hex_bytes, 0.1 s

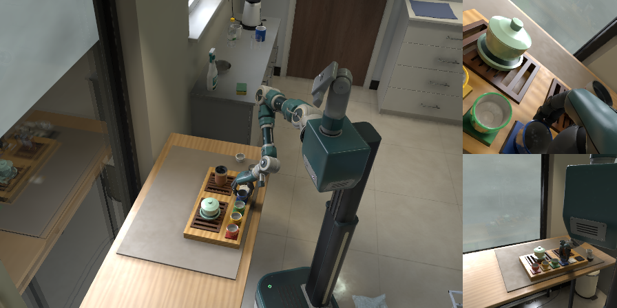R 108 1448 1386, -1 100 1, -98 -1 21, 40, tips 15 20 124, 24 75 125, 6 75 125, -10 43 56, -22 42 51. Base. Camera 1538, 3 66 75, 100 -4 0

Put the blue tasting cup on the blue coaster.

80380180E800800800BC9800800800800800800800800800800800800800800800800800800
